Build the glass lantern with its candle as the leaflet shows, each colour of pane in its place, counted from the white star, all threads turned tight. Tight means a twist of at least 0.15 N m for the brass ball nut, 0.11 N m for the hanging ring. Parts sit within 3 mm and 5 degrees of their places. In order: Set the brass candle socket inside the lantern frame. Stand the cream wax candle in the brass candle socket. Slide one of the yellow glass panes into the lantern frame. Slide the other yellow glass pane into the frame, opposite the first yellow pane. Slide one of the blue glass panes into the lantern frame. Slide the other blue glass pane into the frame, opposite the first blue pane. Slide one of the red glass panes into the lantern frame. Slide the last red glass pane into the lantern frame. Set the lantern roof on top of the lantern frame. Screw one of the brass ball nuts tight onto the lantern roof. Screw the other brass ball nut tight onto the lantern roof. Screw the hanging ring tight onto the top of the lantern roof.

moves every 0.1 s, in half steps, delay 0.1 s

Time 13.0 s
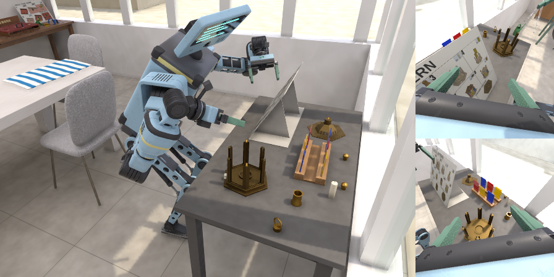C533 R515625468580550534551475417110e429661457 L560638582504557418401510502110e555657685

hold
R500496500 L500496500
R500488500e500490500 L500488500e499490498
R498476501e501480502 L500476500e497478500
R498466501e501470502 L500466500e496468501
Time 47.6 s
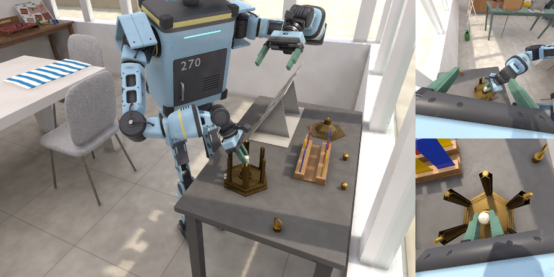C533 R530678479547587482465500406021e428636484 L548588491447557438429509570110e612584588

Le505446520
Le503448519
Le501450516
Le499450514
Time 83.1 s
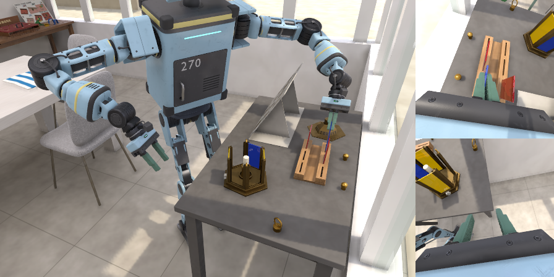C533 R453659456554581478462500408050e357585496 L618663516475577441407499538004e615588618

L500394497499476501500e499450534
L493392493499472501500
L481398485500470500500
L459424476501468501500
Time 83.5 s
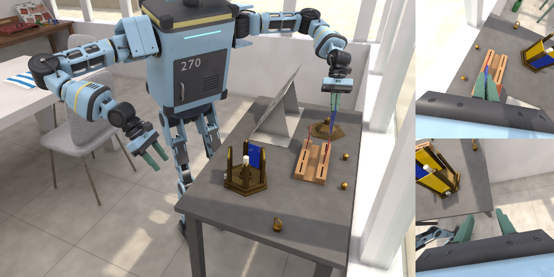C533 R453659456554581478462500408050e357585496 L618644516485577437403499523004e614580623

L438444465501468501500
L423468457501470501500
L413484452499470501500
L407496449499472501500
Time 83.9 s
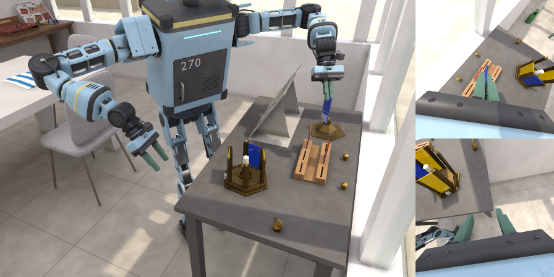C533 R453659456554581478462500408050e357585496 L604631508501578437400499498004e615575616

L407500449500472500500e498486407
L406500451500472500500e490486395
L406498451500472500500e484490387
L407500452499472501500e473496381
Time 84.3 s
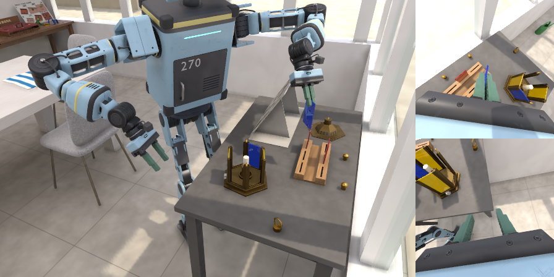C533 R453659456554581478462500408050e357585496 L587631499513577438402500480004e614573600

L407504452501474501500e461498378
L407498452500474500500e449496379
L407500452500472500500e439498380
L406500453500472500500e429502384
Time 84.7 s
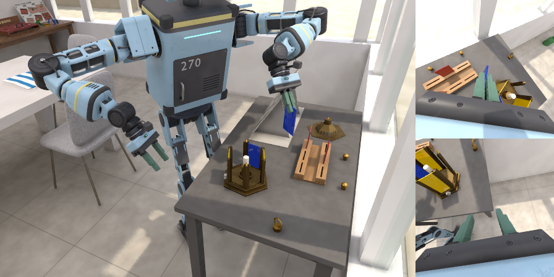C533 R453659456554581478462500408050e357585496 L567631488525577442408500461004e606572574

L406500453500474500500e418504390
L406498453499474501500e408504400
L406500454500474500500e401506409
L406500454500474500500e393510416
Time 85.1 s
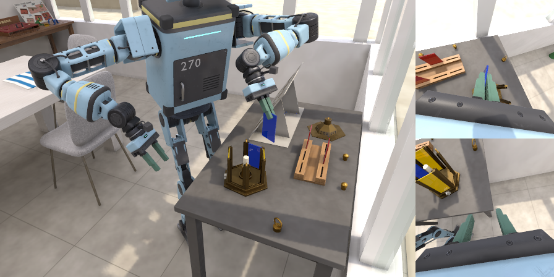C533 R453659456554581478462500408050e357585496 L544631477537578449419500441004e583573546

L406504454500474500500e389514426
L413516458499472501500e387522439
L422526463497470500500
L449542477500478500500
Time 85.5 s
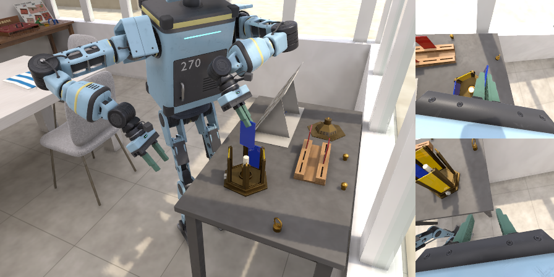C533 R453659456554581478462500408050e357585496 L527632469546578457431500428004e565576535

L479552492500488500500
L501536499
L504516502
hold
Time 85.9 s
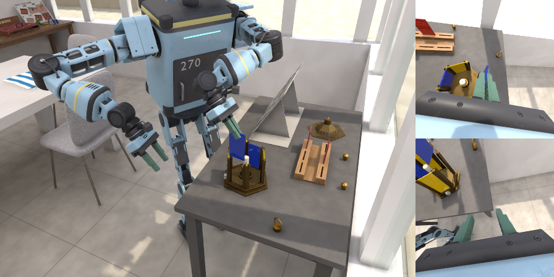C533 R453659456554581478462501408050e357585496 L520641466551577462440500420004e553582531

hold
hold
L501502499
L504506496501498501500
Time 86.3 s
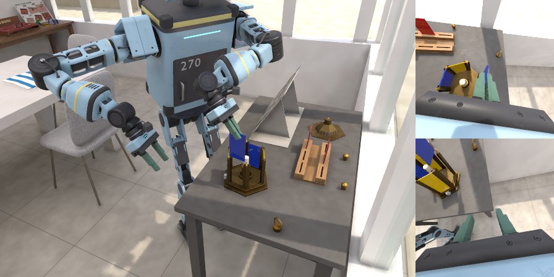C533 R453659456554581478462500408050e357585496 L520641466551577462440500420004e554582531

L504510496
L501510499501498501500
L500512500
L500512500
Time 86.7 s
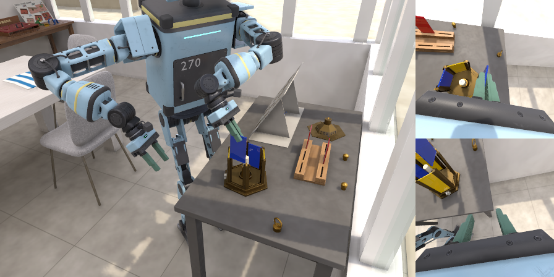C533 R453659456554581478462500408050e357585496 L521644465550578463441500419004e553584531

L500512500
L500510500
L500510500
L500510500
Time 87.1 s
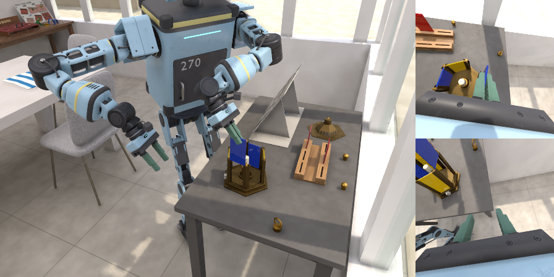C533 R453659456554581478462500408050e357585496 L521646465550578463441500419004e553585531

L500510500
hold
hold
hold
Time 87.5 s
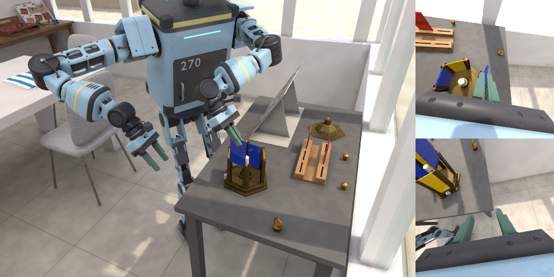C533 R453659456554581478462500408050e357585496 L521647465550578464441501419004e553586531

L500522500
L500544500
L500560500
L500562500
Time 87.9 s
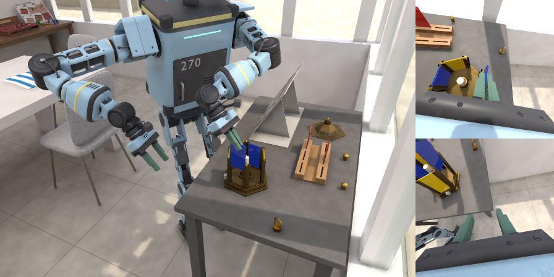C533 R453659456554581478462500408050e357585496 L521654465550578464441501419004e552589531

L501566499499500499500
L501564499
L503556500
L501542499
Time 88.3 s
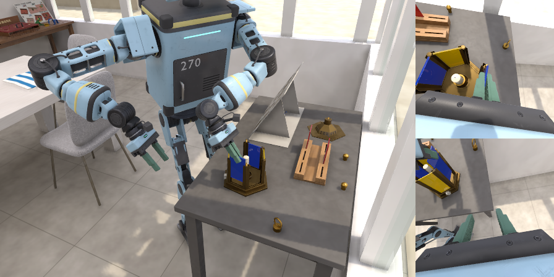C533 R453659456554581478462500408050e357585496 L520669466551578463441501419004e548598532

L503530497
L503522497
hold
L504504499
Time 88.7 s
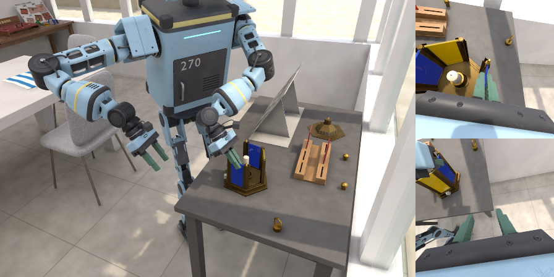C533 R453659456554581478462500408050e357585496 L520673466551578463441500419004e547601532

hold
hold
L501502499
L501500499500500500514
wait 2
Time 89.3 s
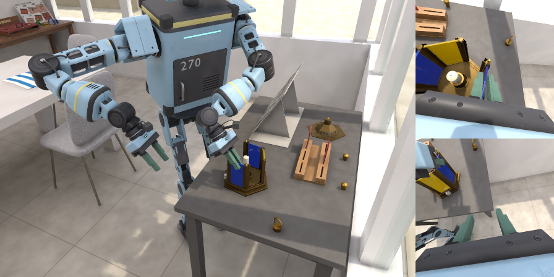C533 R453659456554581478462500408050e357585496 L520673466551577463441500420017e547601532

hold
L499494501
L499470501
L501442501500502500515
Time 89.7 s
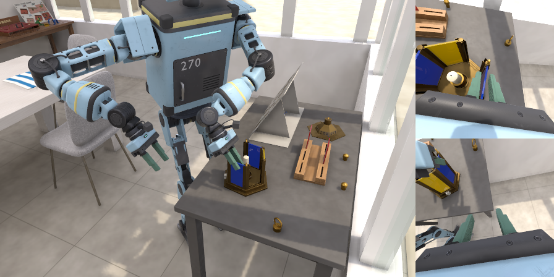C533 R453659456554581478462500408050e357585496 L520671466551578463441500419018e548600532

L514418509500508500500
L528408518501516501500
L540406526501524501500e588426519
L545410532501528501500e592424529
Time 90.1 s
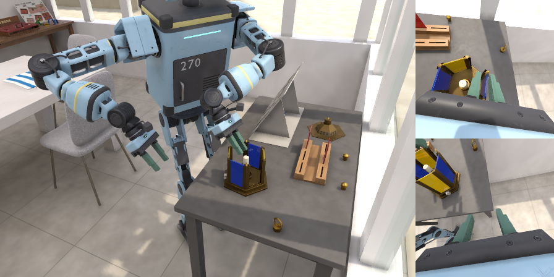C533 R453659456554581478462500408050e357585496 L526652469546578457432500427018e562587534

L548412535504528502500
L549412536504530502500
L554416538501530501500
L560426542501530501500
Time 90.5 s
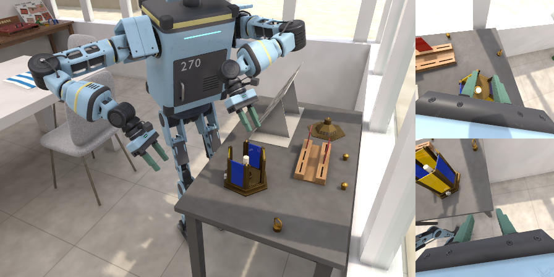C533 R453659456554581478462500408050e357585496 L536633477535579449418500443033e581573544

L569444548503532500500
L575462556504532502500e589472603
L581480561504530502500e584486613
L584492562501530501500e577496622
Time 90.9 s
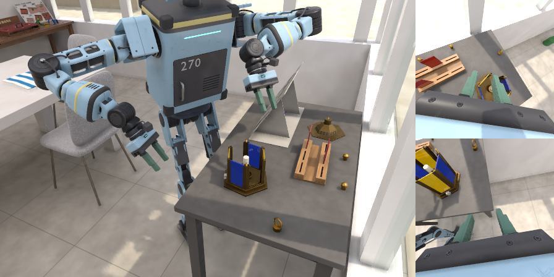C533 R453659456554581478462500408050e357585496 L552624488522580444407500464033e600567566

L585504563501528501500
L585500563503528500500
L584506562503530500500
L582512560503530500500
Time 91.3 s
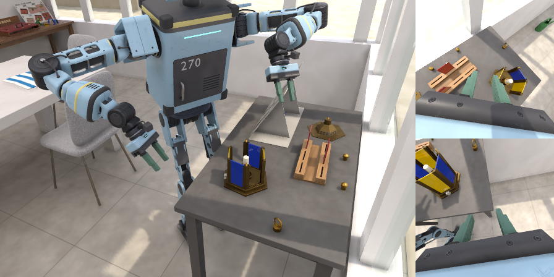C533 R453659456554581478462500408050e357585496 L570625501508581442401499485033e613570593

L577532560503530500500e518522617
L570552555503532500500e508524601
L562570547503532500500e502530577
L553582541501532499500e499532558
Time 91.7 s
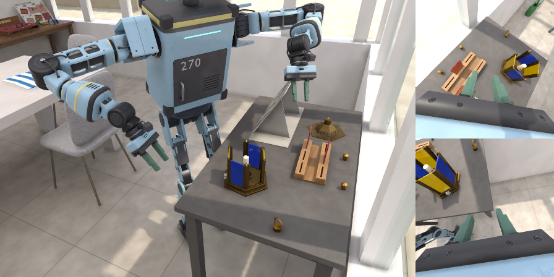C533 R453659456554581478462501408050e357585496 L584632512496582443400499505033e615573611

L548590537501530499500
L545592537501528499500
L544592536501528499500
L542586534501528499500
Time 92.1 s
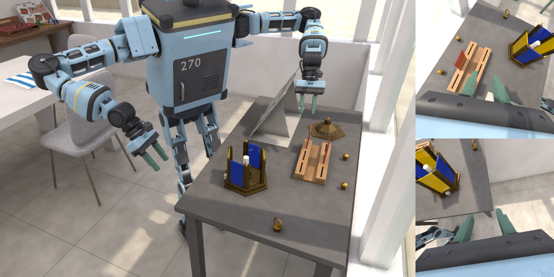C533 R453659456554581478462500408050e357585496 L595654521483582446404499529033e615582622

L536568527501524499500
L525548518501516499500
L511524509501508499500
L503508503
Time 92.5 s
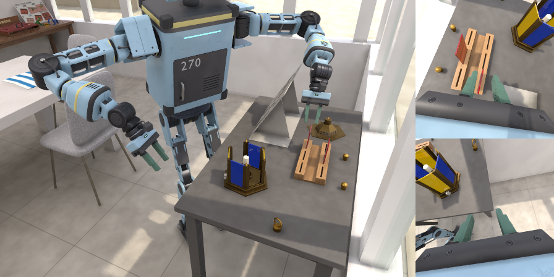C533 R453659456554581478462500408050e357585496 L600665525476583449408499540033e614585622

hold
hold
L499516499
L499532499
L500542500e502508482
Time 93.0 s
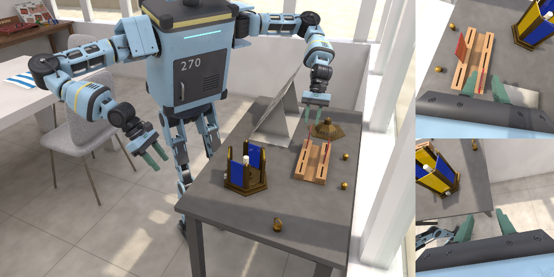C533 R453659456554581478462500408050e357585496 L600667525476583449409499541033e615587621

L500540500
L500534500
L500526500
L500514500
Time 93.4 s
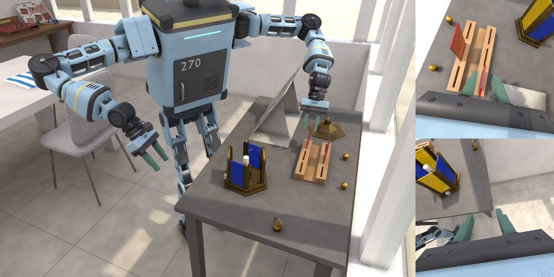C533 R453659456554581478462500408050e357585496 L600675525476583449409499541033e615588618

hold
hold
L500500500500500500468
hold
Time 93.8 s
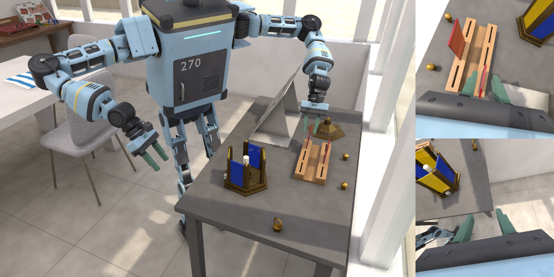C533 R453659456554581478462500408050e357585496 L600676525476583449409499540029e615589618

hold
hold
hold
hold
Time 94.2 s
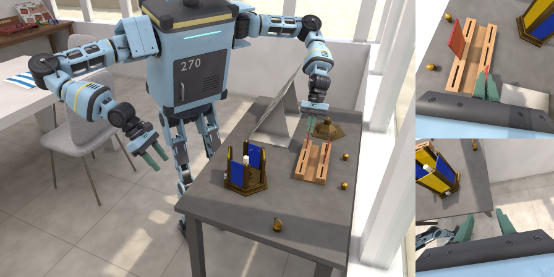C533 R453659456554581478462500408050e357585496 L600676525476583449409499540004e615589618

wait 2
L500474500
L497444500500502500500
L486424494500506500500
L472418490500512500500
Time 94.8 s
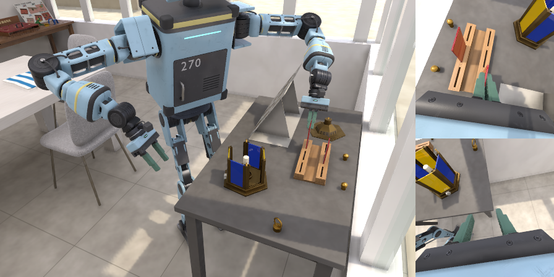C533 R453659456554581478462500408050e357585496 L600669525476583449409499541004e615587620

L458410484500516500500
L450408481500520500500e502470493
L443408479500522500500e502468482
L439410478500524500500e502470476
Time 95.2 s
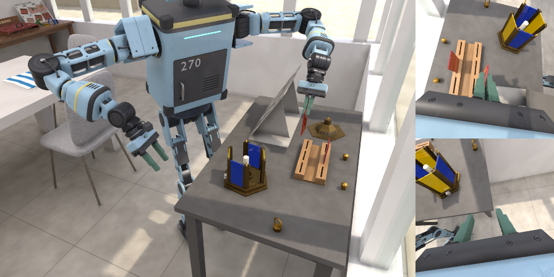C533 R453659456554581478462500408050e357585496 L591649521470583453415499553004e615581621

L433416474500524503500e501474466
L425426471500524503500e501474453
L412450467500524500500
L403476462500524500500
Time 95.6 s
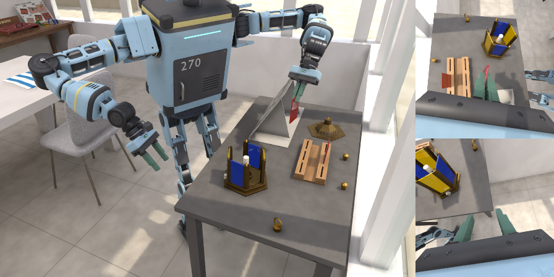C533 R453659456554581478462500408050e357585496 L576633516462583459425499567004e615575614

L398488460499522501500
L398498460499522501500e488488413
L398500460500522500500e481488409
L398502460500522500500e476492406
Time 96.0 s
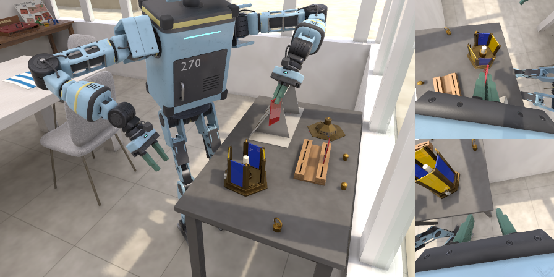C533 R453659456554581478462500408050e357585496 L554631508455583466438499578004e614572597

L397508462499522501500e469498407
L398522463500520500500
L403524462499520501500
L408534465499520501500
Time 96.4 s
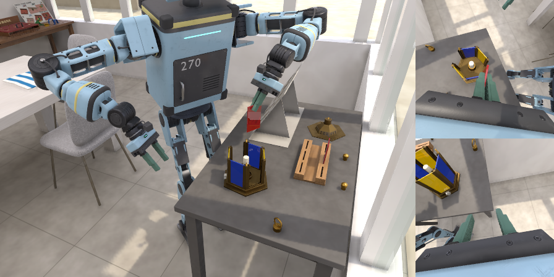C533 R453659456554581478462500408050e357585496 L532633500450583474451499587004e607572576

L433536474500516500500
L460534486500510500500
L483522494
hold
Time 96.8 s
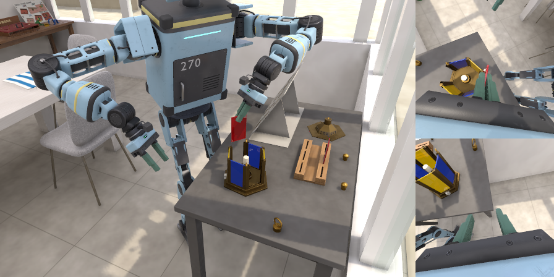C533 R453659456554581478462500408050e357585496 L519641495447582479461498592004e599578562

hold
hold
hold
L501504501
L503508503
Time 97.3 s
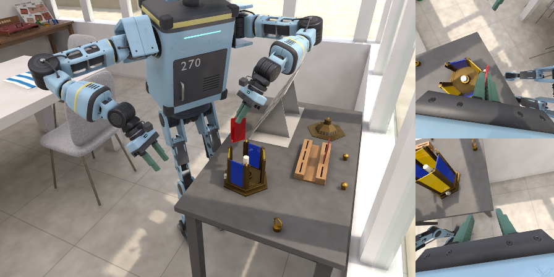C533 R453659456554581478462500408050e357585496 L519641495447582479460498592004e599578562

L501512504
L500512503
L500512500
L500510500
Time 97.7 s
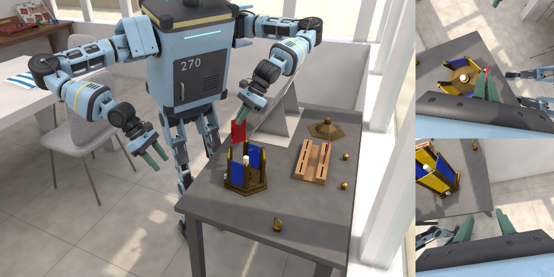C533 R453659456554581478462500408050e357585496 L519644495447582479460498592004e599579562

L500510500
L500512500
L500512500
L500508500
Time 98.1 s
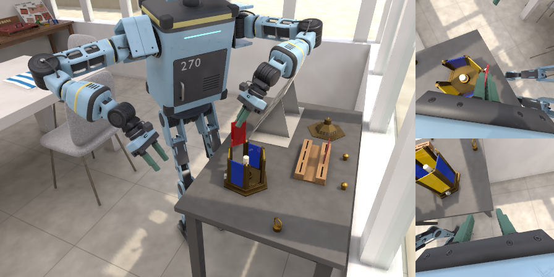C533 R453659456554581478462500408050e357585496 L519647495447582479460498592004e599581562

Le499496499
hold
hold
hold
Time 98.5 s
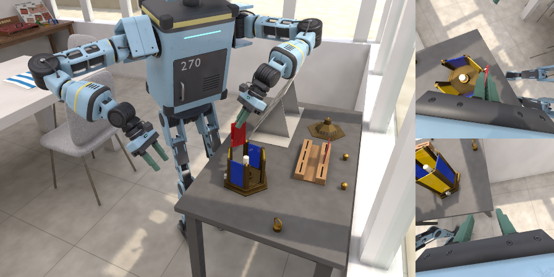C533 R453659456554581478462500408050e357585496 L519647495447582479460498592004e599580562

L500522500500502500500
L500546500
L500562500
L500564500
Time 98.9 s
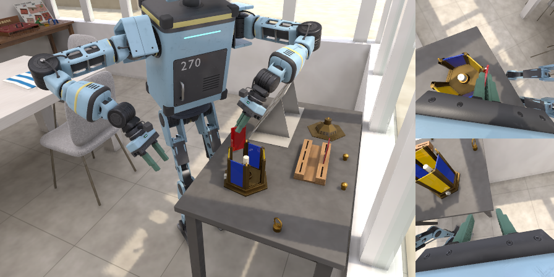C533 R453659456554581478462500408050e357585496 L519655495447582479461498592004e598585561

L500566500
L501564501e490532493
L501554501
L501542501
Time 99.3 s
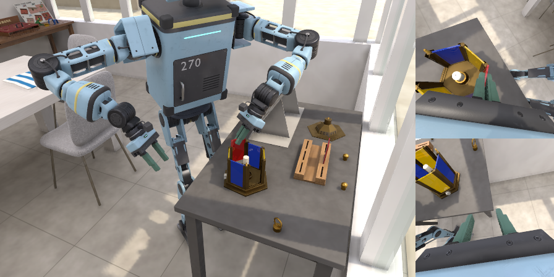C533 R453659456554581478462500408050e357585496 L519668496447582479461499592004e596592560

L501530501
L501522501
L503512500
hold
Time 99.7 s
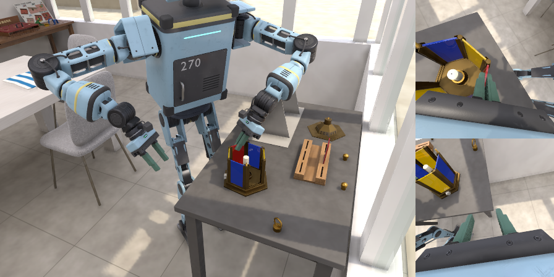C533 R453659456554581478462500408050e357585496 L519673495447582479461499592004e595595559

hold
L500500500
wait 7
L500500500500500500514
hold
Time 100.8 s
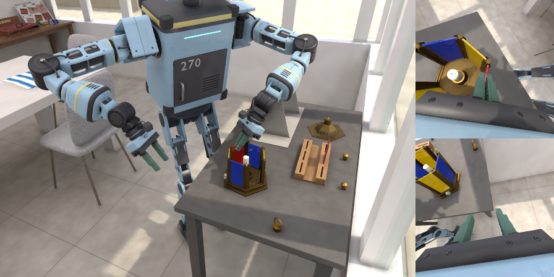C533 R453659456554581478462500408050e357585496 L519673495447582479461498592004e595595559

hold
hold
L500492500
L500468500
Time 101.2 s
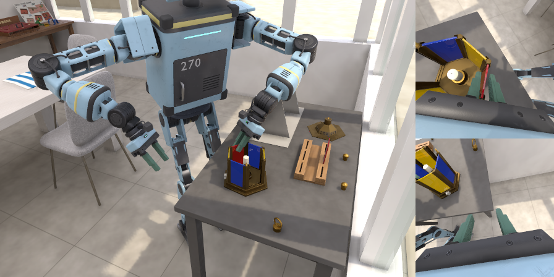C533 R453659456554581478462500408050e357585496 L519673496447582479461498592018e595595559

L504440499500498500515
L516420499499492501500
L535418500499484501500
L571446503500478503500
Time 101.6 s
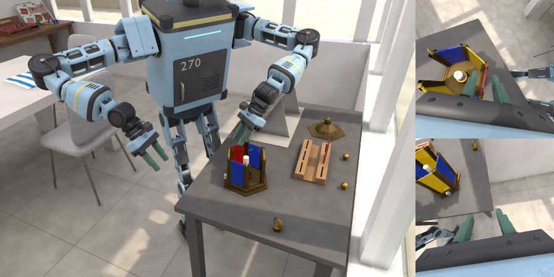C533 R453659456554581478462500408050e357585496 L521660495448582476457499590033e600586563

L600476503498476504500e542484567
L615494503498476504500
L616498502499478501500
L613500502499478501500
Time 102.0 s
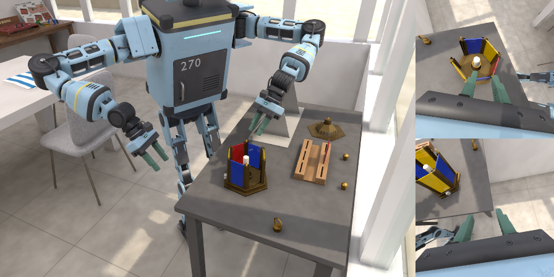C533 R453659456554581478462500408050e357585496 L542654496451581467442499582033e608584578

L613500502499478501500
L616502502499478501500
L615500503497478503500
L616502505497476503500e512502546
